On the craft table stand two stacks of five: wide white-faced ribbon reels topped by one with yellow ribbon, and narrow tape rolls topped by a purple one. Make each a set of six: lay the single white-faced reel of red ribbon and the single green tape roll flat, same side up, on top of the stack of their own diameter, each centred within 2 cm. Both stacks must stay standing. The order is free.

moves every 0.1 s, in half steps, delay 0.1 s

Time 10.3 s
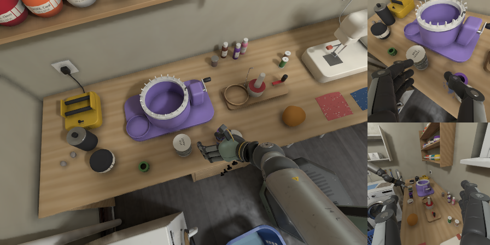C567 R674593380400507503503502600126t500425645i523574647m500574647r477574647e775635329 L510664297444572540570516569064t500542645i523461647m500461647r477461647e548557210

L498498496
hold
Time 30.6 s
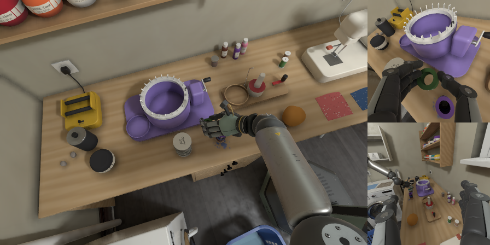C567 R674593380400507503503502600126t500425645i523574647m500574647r477574647e775635329 L511669320433565536564527572031t500526645i523480645m500478646r477472647e540573230

L508500501
hold
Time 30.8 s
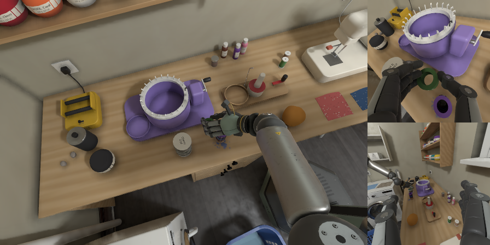C567 R674593380400507503503502600126t500425645i523574647m500574647r477574647e775635329 L512669320433565536564527572031t500526645i523480645m500478646r477472647e539574231

hold
hold
L525500492
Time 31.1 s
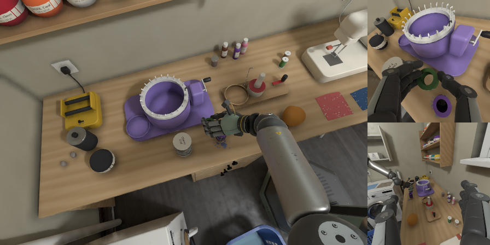C567 R675593380400507503503502600126t500425645i523574647m500574647r477574647e775635329 L512669320433565536564527572031t500526645i523480645m500478646r477472647e539574231

L547504486
L560512483
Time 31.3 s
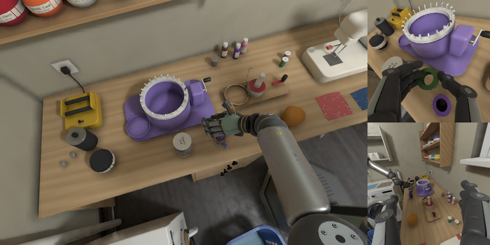C567 R674593380400507503503502600126t500425645i523574647m500574647r477574647e775635329 L514669320433565536564527572031t500526645i523480645m500478646r477472647e539574231

L560518483
L547528488
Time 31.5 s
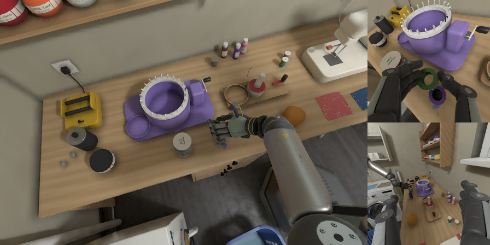C567 R675593380400507503503502600126t500425645i523574647m500574647r477574647e775635329 L520670318433565536564527572031t500526645i523480645m500478646r477472647e539575231

L527530492
L512526495
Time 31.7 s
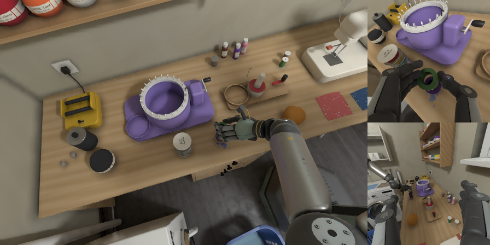C567 R675593380400507503503502600126t500425645i523574647m500574647r477574647e775635329 L525673317433565536564527572031t500526645i523480645m500478646r477472647e539577231

L504520496
L500512498
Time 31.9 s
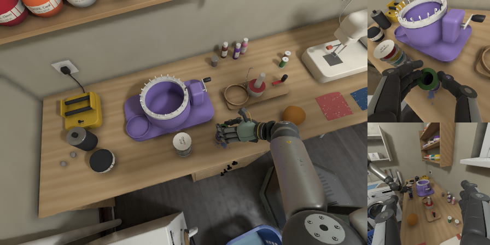C567 R675593380400507503503502600126t500425645i523574647m500574647r477574647e775635329 L527677316433565536564527572031t500526645i523480645m500478646r477472647e539580232

L502506498
hold
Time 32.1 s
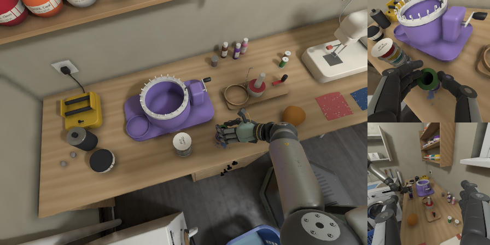C567 R674593380400507503503502600126t500425645i523574647m500574647r477574647e775635329 L526678316433565536564527572031t500526645i523480645m500478646r477472647e540581232

hold
hold
